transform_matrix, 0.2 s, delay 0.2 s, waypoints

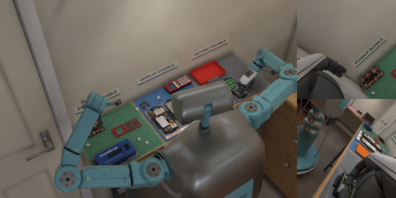R 360 -521 20, -4 6 -100, 4 100 5, 2, tips 18 34 106, 18 58 108, 7 45 62. L 413 299 324, 0 0 -100, -100 0 0, 96, tips 15 12 123, 21 -106 124, 4 -106 125. Base. Camera -590 612 1551, 58 -33 -74, -53 -84 -4
right matrix: -0.998 0.044 -0.044 0.360 0.042 0.998 0.056 -0.521 0.046 0.054 -0.997 0.020; gripper: 0.002; thumb: 0.018 0.034 0.106; index: 0.018 0.058 0.108; middle: 0.007 0.045 0.062
left matrix: 0.000 -1.000 0.000 0.413 -1.000 0.000 0.000 0.299 0.000 0.000 -1.000 0.324; gripper: 0.096; thumb: 0.015 0.012 0.123; index: 0.021 -0.106 0.124; middle: 0.004 -0.106 0.125
base: 0.000 0.000 0.000

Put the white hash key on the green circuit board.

right matrix: -0.998 0.045 -0.044 0.360 0.042 0.998 0.056 -0.521 0.046 0.054 -0.997 0.020; gripper: 0.005; thumb: 0.018 0.032 0.106; index: 0.018 0.060 0.108; middle: 0.007 0.044 0.067
left matrix: 0.001 -1.000 0.000 0.413 -1.000 -0.001 0.000 0.299 0.000 0.000 -1.000 0.323
base: 0.000 0.000 -0.001
